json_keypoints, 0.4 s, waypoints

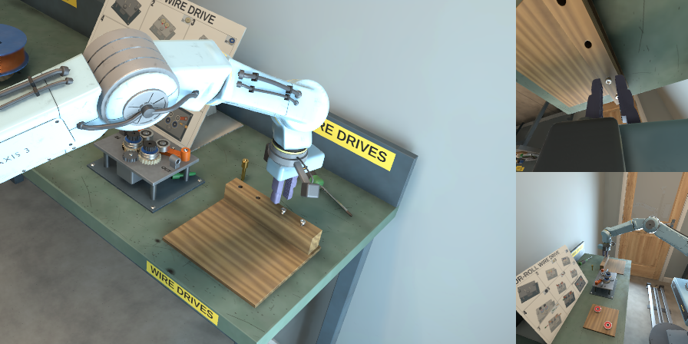R 704 -219 78, 0 1 -100, 97 -26 0, 18. Base. Camera -2 -619 707, 68 44 -59, 62 -77 14
{"arm": {"points": [703.9, -219.8, 197.8, 685.6, -213.6, 77.9, 722.3, -223.5, 77.8]}, "base": [0.0, 0.0, 0.000]}

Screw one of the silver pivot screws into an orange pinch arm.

{"arm": {"points": [701.9, -231.0, 171.0, 683.2, -225.1, 51.1, 719.9, -235.0, 50.9]}}
